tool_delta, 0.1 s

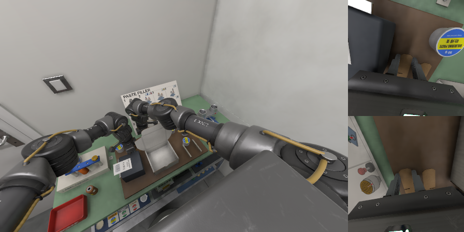R -197 686 468, 0 100 0, 50 0 -86, 31. L -263 686 361, 0 100 0, -50 0 87, 31. Base. Camera 711, 0 71 70, 100 0 0

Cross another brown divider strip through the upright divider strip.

R514499485502500498469 L503502482499498502469 B500500500
